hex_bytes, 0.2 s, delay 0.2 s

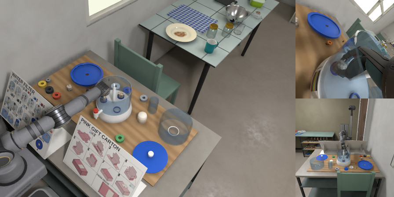R -129 1210 1047, -9 100 1, 23 1 97, 27, tips 12 19 104, 21 58 106, 5 58 105. Base. Camera 1317, 9 75 66, 99 -11 0

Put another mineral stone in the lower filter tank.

800800800800800800DA08007E780680380D801800800800800800800
